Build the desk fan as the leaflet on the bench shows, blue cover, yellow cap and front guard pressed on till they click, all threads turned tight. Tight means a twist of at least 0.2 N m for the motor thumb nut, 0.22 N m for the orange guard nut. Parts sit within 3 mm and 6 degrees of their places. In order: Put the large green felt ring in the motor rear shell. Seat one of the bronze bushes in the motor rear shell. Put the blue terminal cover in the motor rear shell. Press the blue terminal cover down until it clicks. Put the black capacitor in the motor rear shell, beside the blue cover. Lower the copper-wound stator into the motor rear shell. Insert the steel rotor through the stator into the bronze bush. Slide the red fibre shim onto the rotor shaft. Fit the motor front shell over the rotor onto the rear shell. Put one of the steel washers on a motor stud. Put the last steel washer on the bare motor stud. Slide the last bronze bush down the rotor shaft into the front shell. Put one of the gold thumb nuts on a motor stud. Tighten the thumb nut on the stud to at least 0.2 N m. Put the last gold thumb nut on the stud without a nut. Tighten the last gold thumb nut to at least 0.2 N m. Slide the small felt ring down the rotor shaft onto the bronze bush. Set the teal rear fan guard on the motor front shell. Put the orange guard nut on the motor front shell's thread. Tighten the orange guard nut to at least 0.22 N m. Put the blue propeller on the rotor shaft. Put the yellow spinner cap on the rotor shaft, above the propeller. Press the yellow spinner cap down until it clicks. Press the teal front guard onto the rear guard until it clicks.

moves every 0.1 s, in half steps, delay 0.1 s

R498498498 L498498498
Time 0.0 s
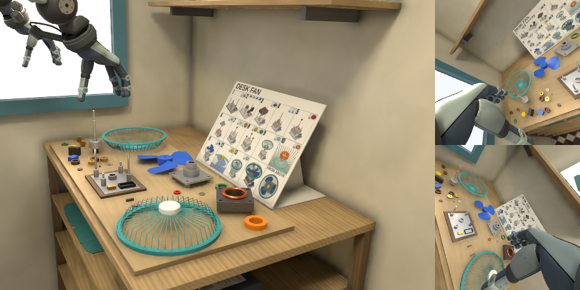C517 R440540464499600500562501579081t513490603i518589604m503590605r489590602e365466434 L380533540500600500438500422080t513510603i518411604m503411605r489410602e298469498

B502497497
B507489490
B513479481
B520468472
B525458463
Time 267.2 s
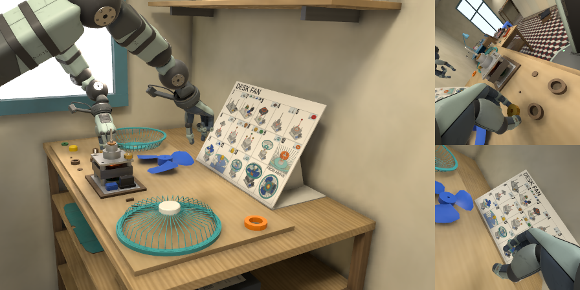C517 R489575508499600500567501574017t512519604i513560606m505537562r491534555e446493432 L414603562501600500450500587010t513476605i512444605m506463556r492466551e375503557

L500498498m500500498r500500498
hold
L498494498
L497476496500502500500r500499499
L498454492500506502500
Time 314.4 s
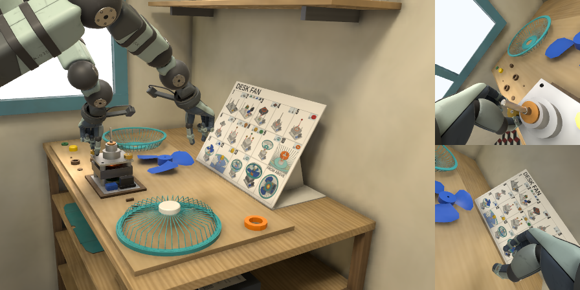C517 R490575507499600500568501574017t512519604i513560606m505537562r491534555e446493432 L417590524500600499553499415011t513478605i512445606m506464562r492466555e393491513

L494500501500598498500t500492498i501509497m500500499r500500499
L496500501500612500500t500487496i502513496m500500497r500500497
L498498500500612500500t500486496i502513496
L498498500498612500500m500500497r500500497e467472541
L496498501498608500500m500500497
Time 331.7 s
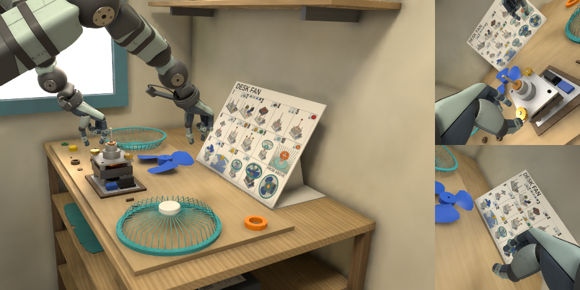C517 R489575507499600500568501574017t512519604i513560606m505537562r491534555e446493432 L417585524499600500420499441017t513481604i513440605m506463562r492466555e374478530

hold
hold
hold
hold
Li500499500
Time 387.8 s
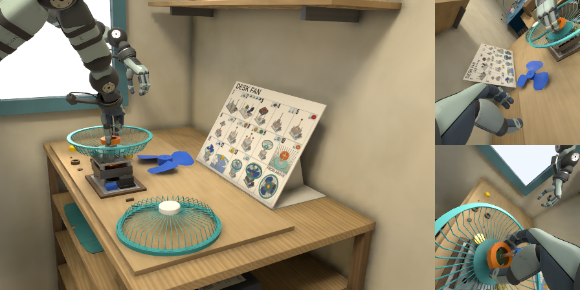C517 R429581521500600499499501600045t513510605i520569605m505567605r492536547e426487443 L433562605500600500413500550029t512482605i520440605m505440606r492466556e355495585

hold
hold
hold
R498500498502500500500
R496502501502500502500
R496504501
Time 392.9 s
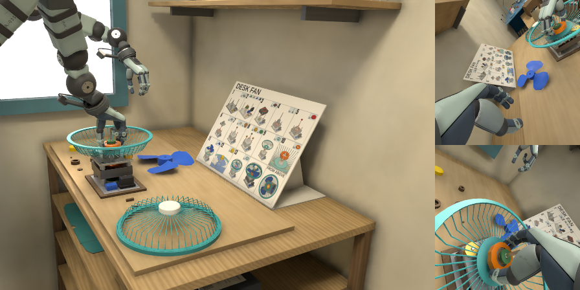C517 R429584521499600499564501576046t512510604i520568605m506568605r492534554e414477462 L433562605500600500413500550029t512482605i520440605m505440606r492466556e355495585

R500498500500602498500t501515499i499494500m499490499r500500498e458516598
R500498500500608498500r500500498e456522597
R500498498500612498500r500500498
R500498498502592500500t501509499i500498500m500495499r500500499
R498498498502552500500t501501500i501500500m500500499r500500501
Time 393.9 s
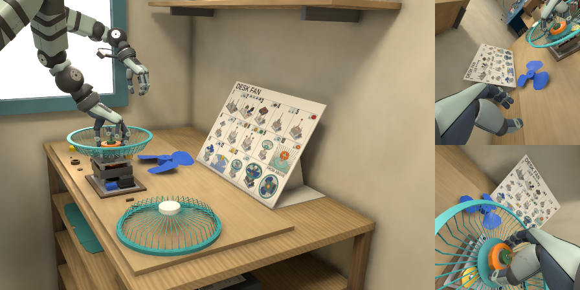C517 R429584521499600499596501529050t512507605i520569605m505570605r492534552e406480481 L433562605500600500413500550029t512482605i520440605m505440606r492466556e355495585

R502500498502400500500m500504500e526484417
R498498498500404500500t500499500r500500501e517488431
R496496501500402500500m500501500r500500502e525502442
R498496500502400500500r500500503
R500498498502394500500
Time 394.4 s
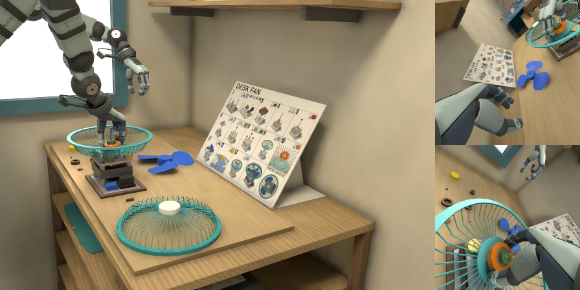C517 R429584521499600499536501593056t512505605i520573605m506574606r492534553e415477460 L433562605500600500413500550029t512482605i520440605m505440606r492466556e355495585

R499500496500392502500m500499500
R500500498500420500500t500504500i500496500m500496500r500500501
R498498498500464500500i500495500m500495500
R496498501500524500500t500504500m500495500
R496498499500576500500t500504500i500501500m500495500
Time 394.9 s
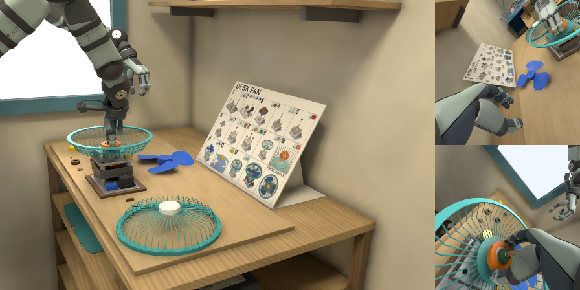C517 R429584521499600500475500597050t512507605i520570605m506570606r492534556e423484454 L433563605500600500413500550029t512482605i520440605m505440606r492466556e355495585

R498498498500602498500t501500500m500494500
R498500498500606498500t502501500i500499500m500499499
R498500500500602500500t502506500i500495500m500496499r500500499e465482558
R498500500500596500500t502512499i500493499m500494498r500500497e481502557
R500500498500596498500t501514498i499493499m499493498e487516568
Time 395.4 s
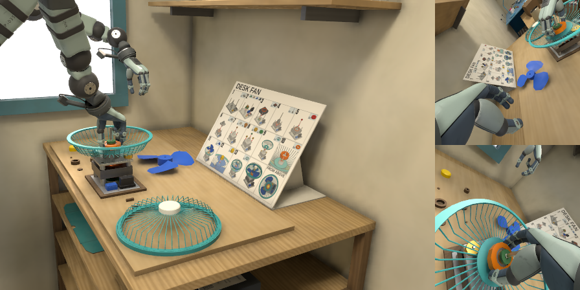C517 R429585521498600499559501580048t512508605i520569605m506567605r492534555e414477462 L433562605500600500413500550029t512482605i520440605m505440606r492466556e355495585

R499498496500600498500t501513499r500500497e477520588
R500498498500606498500t500514499i499493500m500491499
R500498498500608498500r500500498
R499496496502604498500r500500498
R499498496502568498500
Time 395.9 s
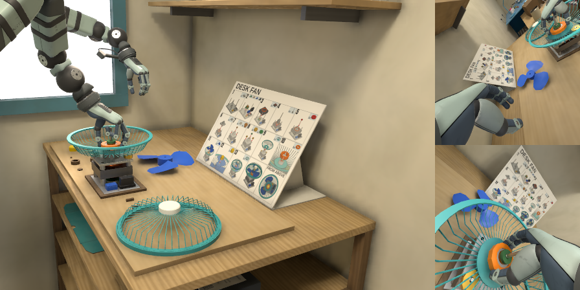C517 R429585521499600499600501501046t511509604i520568605m506567606r492534551e405481483 L433563605500600500413500550029t512482605i520440605m505440606r492466556e355495585

R499498496r500500498
R499498496500504500500
hold
Rt502514498r500501499
Rt501510499i499494499m500493498
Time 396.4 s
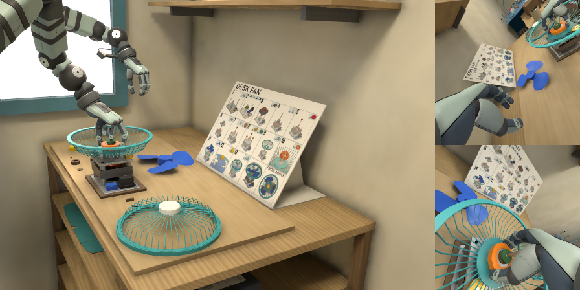C517 R429585521500600499598500480046t511509605i520568606m506567606r492534549e402483489 L433562605500600500413500550029t512482605i520440605m505440606r492466556e355495585

R499498496500502500500t500503500i500498500m500498500r499500500
R499498496500494500500t500499500i500501500m500501500r500499501
R500498498500456500500e521490471
R500498498502414500500i500501500m500501500
R499498496502394502500t499499500i500502500m500501500
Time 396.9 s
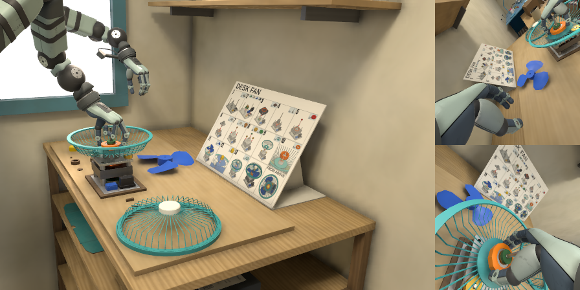C517 R429585522500600499600500501049t512507604i520569606m506569606r492534549e403482487 L433563605500600500413500550029t512482605i520440605m505440606r492466556e355495585

R499500494500392502500t499498500i500504500m500503500e552484402
R501500496500398500500t499496500m500504500e535484409
R500498500502402500500t499498500e523488424
R498496500502404500500t500499500m500503500r500500502e520496439
R498496500502402500500t501501500m500501499r500500504e534512444
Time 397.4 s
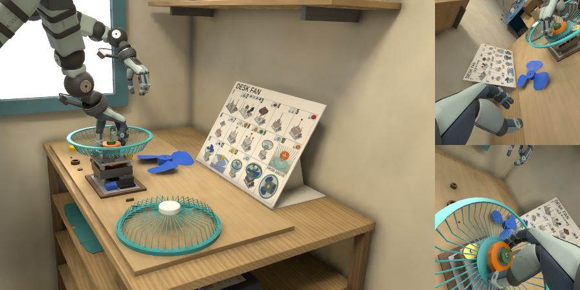C517 R429585521499600499558501581056t511504605i520573606m506573606r492534549e413477465 L433562605500600500413500550029t512482605i520440605m505440606r492466556e355495585

R498498498500396500500r500500504
R500500498500392500500t501501500r500500504
R500500498502404500500t501502500i499498500m500497500
R500498498502444500500t501505500i499496500m500495500
R498498498500498500500i500496500m500495500
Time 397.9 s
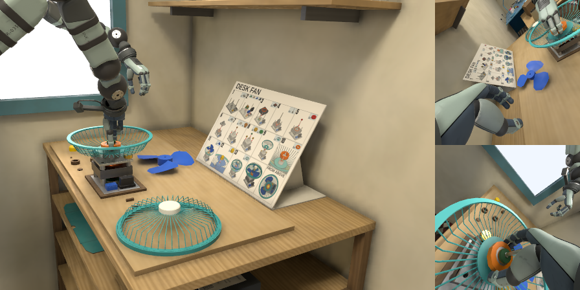C517 R429585521499600500475500597054t512506604i520572606m506572605r492533555e422483454 L434563605500600500413500550029t512482605i520440605m505440606r492466556e355495585

R496498499498558500500t500505500i500496500m500495500
R496498499500596500500t500499500i500501500m500495500
R498498498500606500500t501500500i499500500m499500500
R500500498500602500500t501505500i500498500m499497499e464480552
R500502498500598498500t501511499i500495499m499494498r500500498e476496554
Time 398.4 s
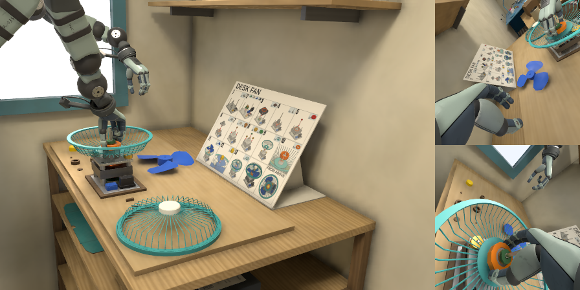C517 R429585521499600499537501593050t513508605i520570606m505569606r492533555e417478458 L433562605500600500413500550029t512482605i520440605m505440606r492466556e355495585

R500500498500596498500t501515498i500493499m500492498e484510564
R500498498500598500500t501514499r500500497e483520579
R500498498500604500500t501514499i499494500m500491499e466520595
R500498498500608498500r500500498
R500498498500612498500r500500498
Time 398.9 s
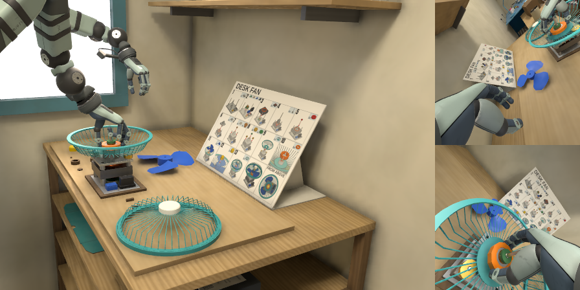C517 R429585521499600499596501528046t513509605i520567605m505568605r492533552e410480476 L433562605500600500413500550029t512482605i520440605m505440606r492466556e355495585

R500498498502586498500t500507499i500498499m500496499r500500499
R500498498502542500500t501500500i501500500m500500499r500500501
R499498496500482500500t501499500i500501500m500500499
R499500496500428502500i500501500m500501500
R499500496500398502500t501499500i500501500e550480423
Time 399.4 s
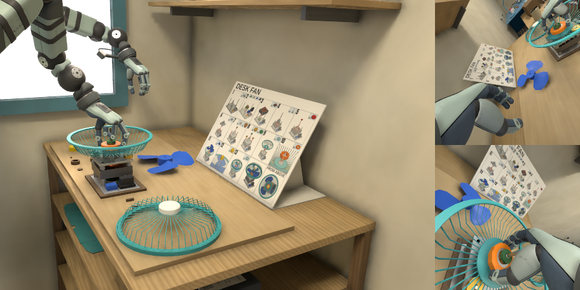C517 R429585521500600499600500495049t512508605i520569605m505569605r492533552e403483488 L433563605500600500413500550029t512482605i520440605m505440606r492466556e355495585

R499500496500392500500t500499500i500501500m500502500e560486404
R501500496502396500500t500497500i500503500m500503500e544484405
R502498498502402500500t499497500e528484417
R498496500500406500500t500498500r500500501e521492433
R498498498500404500500t499500500i500501500r500500502e527506444
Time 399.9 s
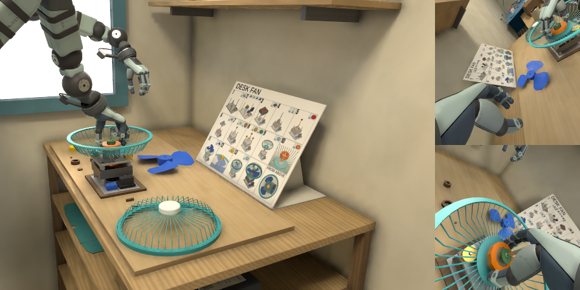C517 R429585521500600499564501577055t513505605i520572605m505572605r492533552e413477466 L433562605500600500413500550029t512482605i520440605m505440606r492466556e355495585

R500498498500400502500t500501500i500501500r500500503
R500498498500394502500
R500500498502394502500t500501500i500498500m500499500
R500500498502428500500t500504500i500495500m500495500
R498498498500474500500t500505500i500495500
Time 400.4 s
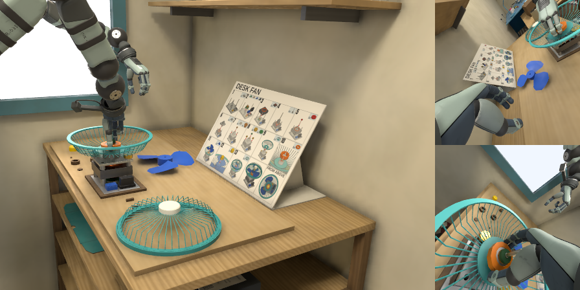C517 R429585521499600500479500598054t512505605i520572605m505572605r492533555e422482454 L433563605500600500413500550029t512482605i520440605m505440606r492466556e355495585

R496498499500534500500t500505500i500499500m500495500
R496500499500584500500t500499500m500495500
R498498498500604498500i500501500m500498500
R498498498500604498500t501505500i500497500e457472551
R500500498500602500500t501511500i499494500m500495499r500501498e468486555
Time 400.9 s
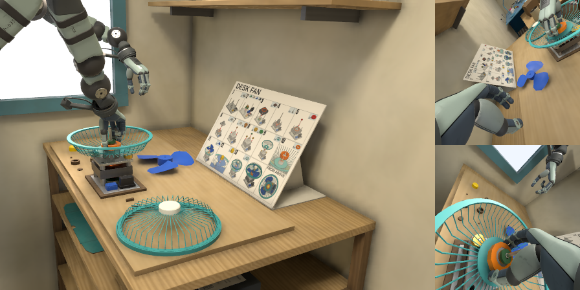C517 R429585521499600500530501595050t512507605i520570605m506568606r492533555e418479457 L433562604500600500413500550029t512482605i520440605m505440606r492466556e355495585

R502500498500596500500t501515498i499493499m499492498r500500497e480504561
R502500498500596500500e486518574
R500500498500602498500t501514498i500493499m500491498r500500498e473522591
R500498498500606498500r500500498
R499498496500610498500r500500498
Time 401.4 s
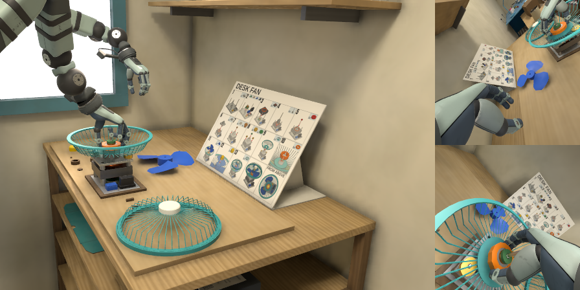C517 R429585521499600499594501535045t512509604i520567605m506567605r492534552e411480474 L433563605500600500413500550029t512482605i520440605m505440606r492466556e355495585

R499498496500600498500
R499498496500560498500r500500498
hold
R499498496
Rt503514499r500501499
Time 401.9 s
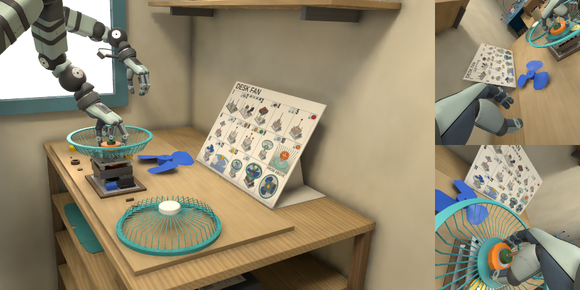C517 R429585521500600499598500480045t511510604i520567605m506568605r492534549e402484489 L433563605500600500413500550029t512482605i520440605m505440606r492466556e355495585

hold
Rt502513499i499494500m499492499r500501499
Rt501506500i500497500m499496500
Rt499500500i500500499m501500500r500499501
R500498498502470502500t500499500i500501500m501500500r500499501
R500498498500424502500m500501500
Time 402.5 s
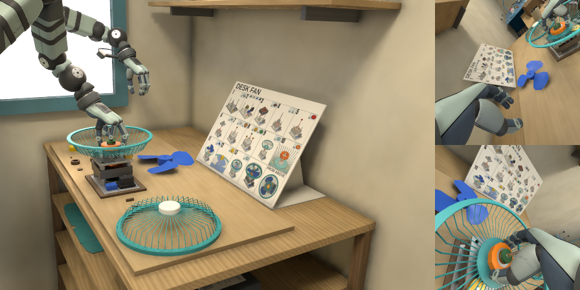C517 R429585521500600499598500480047t512509604i520568605m506568606r492535548e402484489 L433562605500600500413500550029t512482605i520440605m505440606r492466556e355495585

R499498496500396500500t500499500i500501501e552480422
R499500494502392500500t500498500i500501500m500502500e561486406
R501502496502396500500t499497500i500503500m500504500e545484407
R500500498500402500500m500504499e527486419
R498498500500406500500i500502500r500500501e520492435
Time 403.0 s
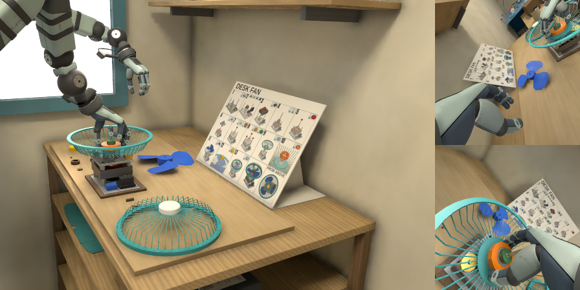C517 R429585521499600500580501560053t512506604i520570605m506571606r492534549e412478470 L433562605500600500413500550029t512482605i520440605m505440606r492466556e355495585

R498496500500402500500t501500500m500501500r500500504e527506444
R498496500502398500500i500501500r500500505
R498498498502392502500r500500505
R499500496500396502500t500502500i500498500m499498500
R499500496500432500500t500505500i500495500m499495500r500500502
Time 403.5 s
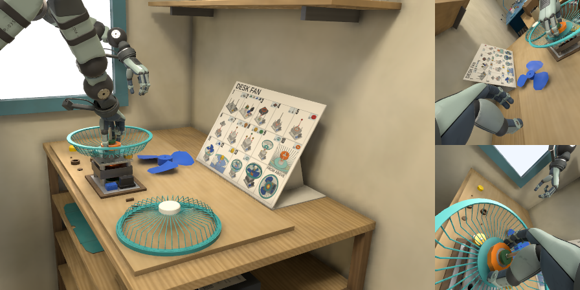C517 R429585522499600500503500600056t513505604i520572605m506574605r492534554e420481455 L433562605500600500413500550029t512482605i520440605m505440606r492466556e355495585

R498498498500480500500t500505500i500495500
R496498499500540500500t500505500i500501500m500495500
R496498499500586498500t500499500i500501500m500495500
R498498498500604498500t500499500m500495500
R500500498500604500500t500504500i499497500m500498499e459474551
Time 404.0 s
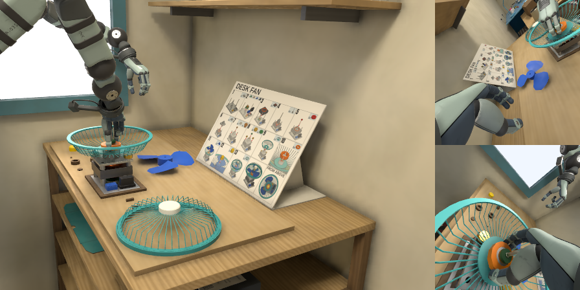C517 R429585521499600500504500600049t512508605i520571605m505568606r492534556e420481455 L433562605500600500413500550029t512482605i520440605m505440606r492466556e355495585

R500502498500600500500t501510500i499495500m500495499r500500498e472490555
R500500498500596500500t501515498i499493499m500493498e482506563
R500500498500596500500r500500497e486518574
R500500498500602498500t501514498i500494499m500491498e471522591
R500498498500608498500r500500498
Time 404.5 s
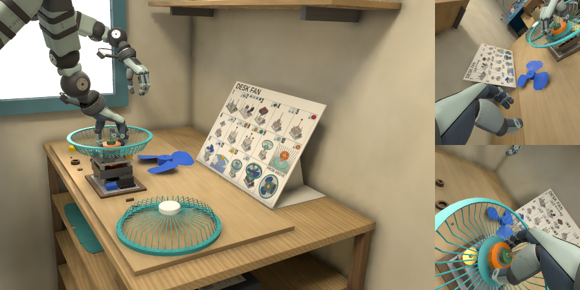C517 R429585521499600499581501559046t512510604i519568605m506568605r492534553e413479470 L433562605500600500413500550029t512482605i520440605m505440606r492466556e355495585

R500498498500610498500i500494500r500500498
R500498498502596498500t501509499i500497500m499495499r500500499
R500498498502556500500t501502500i500499500m500499500r500500501
R500498498500504500500t501499500i500501500m500501500
R500498498500444500500
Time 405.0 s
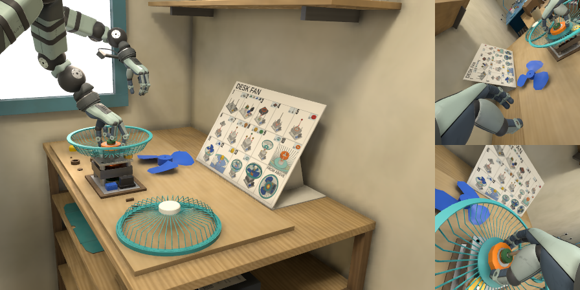C517 R429585521500600500598500481047t511509604i520568605m506569605r492534551e403484489 L433563605500600500413500550029t512482605i520440605m505440606r492466556e355495585

R500498498500404502500t501499500i500501500m500501500e543478432
R499498496500392502500t500499500i500501500m500501500
R501500494500394500500t500497500i500504500m500504500e552486404
R501502496500400500500t499497500e530484414
R500498498502406500500t500498500e520488429
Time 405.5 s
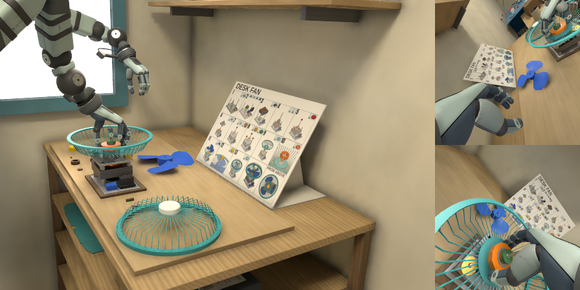C517 R429585521499600499584501554052t513506604i520571605m506571605r492534552e412479472 L433562605500600500413500550029t512482605i520440605m505440606r492466556e355495585

R498496500502404502500r500500502e523500440
R498496500500400502500t500501500
R500498498500396500500r500500502
R501500496502392500500i500499500r500500502
R499500496502416500500t500505500i500496500m500496500
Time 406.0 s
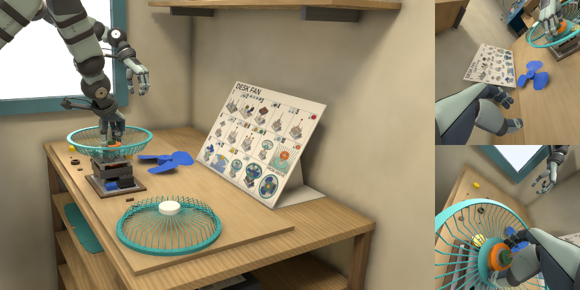C517 R429585521499600499511501599056t513505604i520573605m506573605r492534554e419480456 L433562605500600500413500550029t512482605i520440605m505440606r492466556e355495585

R498498498500458500500t500506500i500494500m500495500
R496498501500516500500t500506500m500495500
R496500501500572500500t499500500i500501500m500495500
R498498498500602500500i500501500m500495500
R498498498500606500500t501503500i500499500m499500500
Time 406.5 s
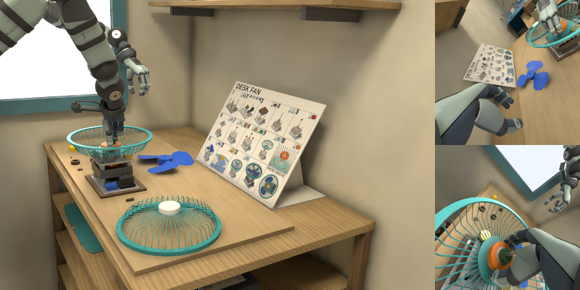C517 R429585521499600500496500600049t512507604i520570605m506568605r492534556e421482454 L433562605500600500413500550029t512482605i520440605m505440606r492466556e355495585

R500500498500600498500t501508500i499495500m499497499r500500499e466482556
R500502498500596498500t501513499i499493499m499494498r500500497e481500557
R500500498500596500500t501514499i499493500m500492499e487514568
R500498498500600500500t502515499i500493500m500491499e478522584
R500498498500606500500r500500498
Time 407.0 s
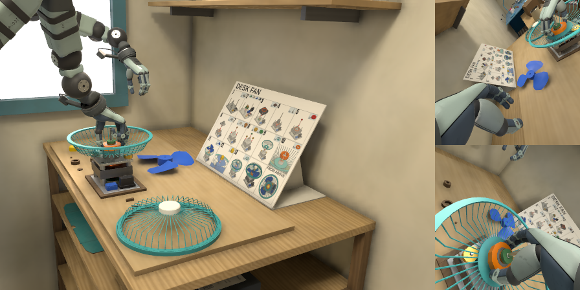C517 R429585521499600499576501565046t512510604i520568605m505568605r492534553e413478468 L433562605500600500413500550029t512482605i520440605m505440606r492466556e355495585

R500500498500610498500m500492498r500500498
R498500498500606498500r500500498
R498498498502572498500
R500500498502530500500t502515498r500500498
hold
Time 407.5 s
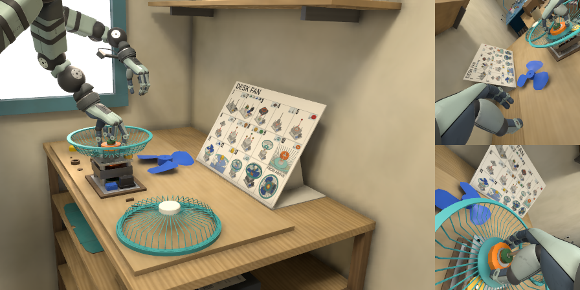C517 R429585521500600499599500483045t511510605i520567606m506568606r492534551e402483489 L433563605500600500413500550029t512482605i520440605m505440606r492466556e355495585

hold
R500498498498502500500t503512499i499495499m500493499r500500499
R500498498498496500500t501504500i500498500m500497500
R500500498500456500500t499500500i500501500m500501500r500500501e521490471
R500500498500412502500t500499500r500500501
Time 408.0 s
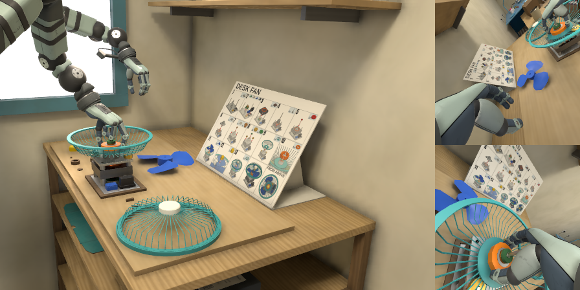C517 R429585521500600499598500481046t511509605i520568605m506568606r492534549e402484489 L433563605500600500413500550029t512482605i520440605m505440606r492466556e355495585

R499500496500394502500i500501500m500501500
R499500496502394500500t500499500m500501500e553482406
R499500496502398500500t499498500i500502500m500503500e537482411
R500498498500404500500t498497500i500504500m500504500e523486424
R498498500500404500500t499498500i500503500m500504500e520496439
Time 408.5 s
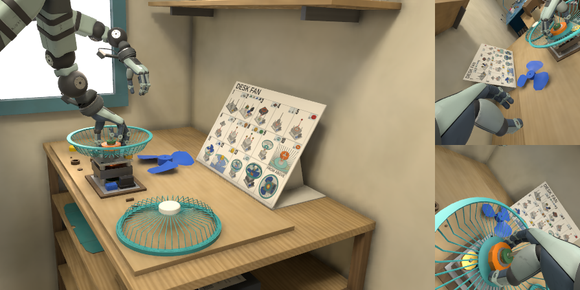C517 R429586521499600499577501564051t511506605i520570606m506570606r492534550e412478469 L433562605500600500413500550029t512482605i520440605m505440606r492466556e355495585

R500498500500400500500t500499500i500503500m500502500r500500501e533512442
R500496498502396502500t501500500i500501500r500500502
R500498498502392502500r500500503
R499500496500406500500t502502500i500498500m500497500r500500505
R498500498500446500500t502504500i500496500m500495500
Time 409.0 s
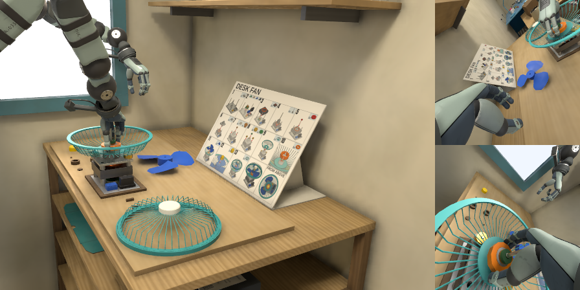C517 R429585521499600500496500600056t511505605i520573606m506573606r492534552e421482455 L433562605500600500413500550029t512482605i520440605m505440606r492466556e355495585

R496498501500498500500m500495500
R496498499500556500500t501504500i500496500m500495500
R497498496500594500500t500499500i500496500m500495500
R498498498500606498500i500496500m500499500
R500500498500604498500t500502500i500499500e462478557
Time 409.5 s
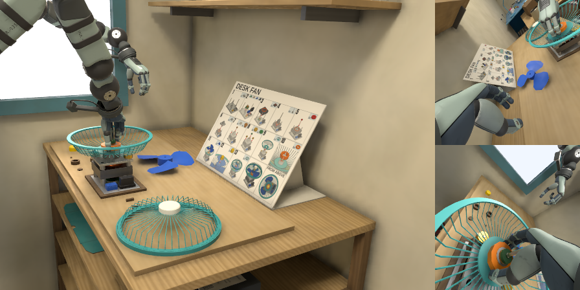C517 R429585521499600500510500600048t512508605i520568606m506569606r492534555e420481455 L433562605500600500413500550029t512482605i520440605m505440606r492466556e355495585

R500502498500598498500t501508500i499497500m499496499r500500499e476494556
R501500496500594500500t501513499i499495499m499493498r500500497e484510564
R501500496500598500500t501514499i499494499m499492498e483520579
R500498498500604500500t501514498i500493499m500491498e466522595
R500498498500610498500r500500498
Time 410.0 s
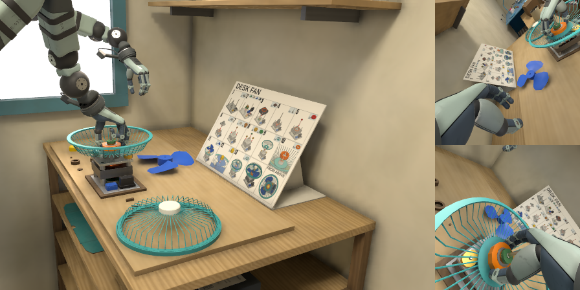C517 R429586521499600499584502554046t513509605i520567605m505568605r492534553e412479471 L433562605500600500413500550029t512482605i520440605m505440606r492466556e355495585

R500498498500612498500r500500498
R499498496500584498500t501507500i500497500m500496500r500500499
R499498496502542498500t501500500i499500500m499500500r500500501
R499498496502484500500t501499500i500501500
R500498498500428502500t501499500i500501500m500500499
